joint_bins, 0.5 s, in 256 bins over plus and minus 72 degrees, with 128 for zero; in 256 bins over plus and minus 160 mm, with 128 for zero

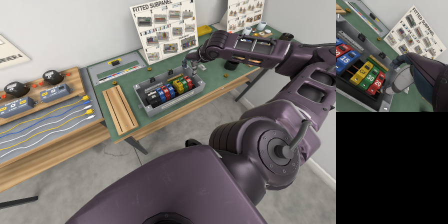R joints 105 88 -111 121 63 -55 41, 439 -347 982, 0 -1 -100, 100 0 0, 59, tips 12 4 105, 20 75 105, 6 75 105, -8 34 55, -18 32 50. Torso joints 677. Base. Camera 106 -35 1379, 41 -23 -88, -50 -87 0

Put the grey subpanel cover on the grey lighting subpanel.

128 128 128 128 128 128 128 255 128 117 126 126 138 127 126 139 128 126 166 167 124 156 162 128 128 128 128
